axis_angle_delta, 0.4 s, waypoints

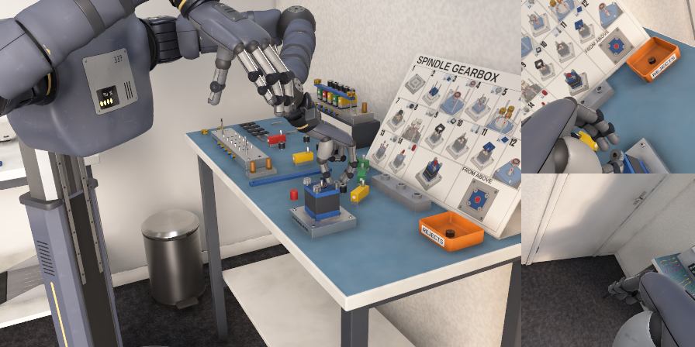R 560 -183 384, 0 0 -100, 100 0 0, 96, tips 15 -12 123, 21 106 124, 4 106 125, -13 107 122, -28 104 102. L 533 199 113, 0 -1 -100, -70 -71 0, 16, tips 15 -31 124, 24 -63 125, 6 -62 125, -10 -40 66, -21 -39 59. Base. Camera 939 -806 575, -47 80 -38, 87 49 -5

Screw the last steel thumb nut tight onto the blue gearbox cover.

right position: 0.0 0.0 0.0
left position: -0.1 0.0 -0.5; rotation: 0.01 0.02 1.00 41.0; gripper: 1.6; thumb: 0.0 0.0 0.0; index: 0.0 0.1 0.0; middle: 0.0 0.0 0.0; ring: 0.0 0.0 -0.1; little: 0.0 0.0 0.0
base: 0.0 0.0 0.0
